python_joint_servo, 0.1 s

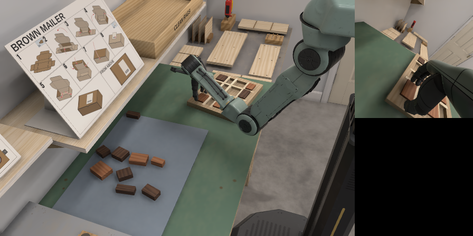R joints 22 22 96 -38 -105 64, 545 -315 67, 1 0 -100, -18 -98 0, 56, tips 20 19 149, 31 94 150, 8 93 150, -14 48 80. Torso joints 621. Base. Camera 122 996 1050, 30 -71 -64, -93 -36 -3
arm.servo_j([0.385, 0.376, 1.679, -0.659, -1.832, 1.123])
arm.gripper.move(0.056)
arm.move_thumb(0.020, 0.019, 0.149)
arm.move_index(0.031, 0.094, 0.150)
arm.move_middle(0.008, 0.093, 0.150)
arm.move_ring(-0.014, 0.048, 0.080)
torso.move(0.621)
base.move(0.000, 0.000, 0.000)

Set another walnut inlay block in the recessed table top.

arm.servo_j([0.315, 0.350, 1.729, -0.664, -1.853, 1.111])
arm.gripper.move(0.051)
arm.move_thumb(0.020, 0.021, 0.149)
arm.move_index(0.031, 0.092, 0.150)
arm.move_middle(0.008, 0.092, 0.150)
